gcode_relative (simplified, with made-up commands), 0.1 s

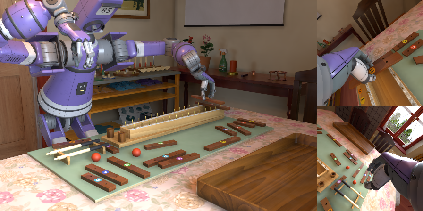R 459 -229 337, 0 0 -100, 98 17 0, 36, tips 15 21 124, 24 72 125, 6 72 125, -10 40 67. L 441 473 119, 1 -1 -100, -7 -100 1, 24, tips 15 -26 124, 24 -65 125, 6 -65 125, -10 -42 56. Base. Camera 1434 -779 448, -71 66 -23, 68 73 0

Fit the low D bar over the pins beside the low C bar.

T1 G91 G1 X0.0 Y0.0 Z0.0 A0.0 B0.0 C0.0 S36.4
T2 G91 G1 X-1.0 Y0.8 Z-5.4 A0.0 B-0.1 C1.0 S8.7
T2 M100 (thumb) -0.9 -1.0 -0.8
T2 M100 (ring) 0.0 -1.0 0.1
